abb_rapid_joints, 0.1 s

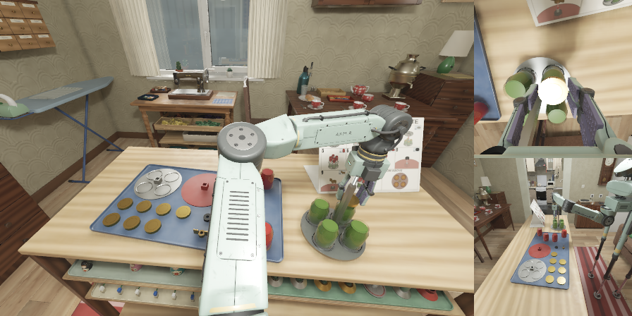R joints -10 110 90 85 -109 -92 109, 686 -318 129, 0 0 -100, -9 -100 0, 52. Torso joints 612. Base. Camera 244 6 560, 82 6 -57, 7 -100 0
MoveAbsJ [-9.6,109.5,89.7,85.1,-109.4,-92.1,109.3], vmax, fine, tool0;
g_MoveTo 51.6;
Set_torso [612.2];
Set_base [0.0,0.0,0.0];

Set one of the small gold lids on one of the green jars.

MoveAbsJ [-9.8,108.4,90.1,86.0,-108.4,-91.3,108.9], vmax, fine, tool0;
g_MoveTo 42.5;
Set_base [-0.1,-0.1,0.0];
